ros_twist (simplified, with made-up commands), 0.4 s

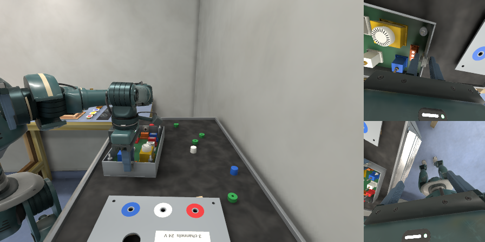R 284 52 1300, 0 0 -100, 0 -100 0, 110. L 343 333 1131, 0 0 -100, 71 -71 0, 26. Base. Camera 778 105 1457, -65 66 -37, 70 71 3

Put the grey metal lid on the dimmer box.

right_twist: {linear: {x: 0.000, y: 0.000, z: 0.000}, angular: {x: 0.00, y: 0.00, z: 0.00}}
right_gripper: {position: 0.110}
left_twist: {linear: {x: 0.002, y: -0.001, z: 0.039}, angular: {x: 0.00, y: 0.00, z: 0.02}}
left_gripper: {position: 0.026}
cmd_vel: {linear: {x: 0.000, y: 0.000}, angular: {z: 0.000}}
